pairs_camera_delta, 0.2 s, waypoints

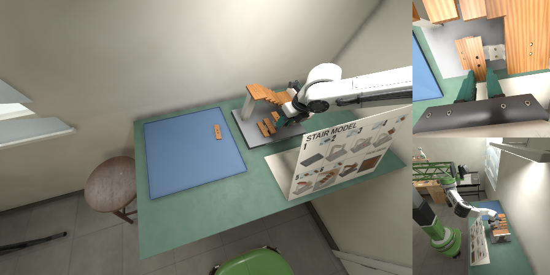R 323 -58 603, -2 44 90, 96 -24 14, 24. Base. Head -17 60. Camera 612, 0 -50 -87

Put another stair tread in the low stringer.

position x=+7 y=+2 z=+17 rotation rx=+0.2 ry=+0.1 rz=-0.1 grip=-8 | base forward=+0 left=+0 turn_left=+0.0
